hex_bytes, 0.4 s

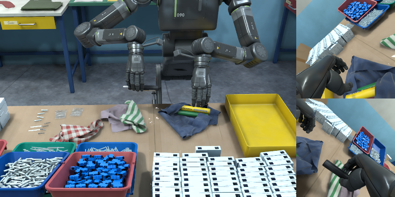R -41 667 1149, 1 100 -8, 1 -8 -100, 19, tips 16 26 125, 22 60 125, 5 60 126, -12 59 122, -28 57 109. L 187 696 1087, -1 100 0, 12 0 99, 40, tips 15 -19 124, 21 -74 125, 4 -74 125, -12 -75 122, -27 -77 110. Base. Camera 808, -1 53 85, 100 1 0

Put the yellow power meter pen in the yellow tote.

8007FB7FD800800800F60800800800800800800800800800800800800800800800827A35842800800800951800800800800800800800800800800800800800800800800800800
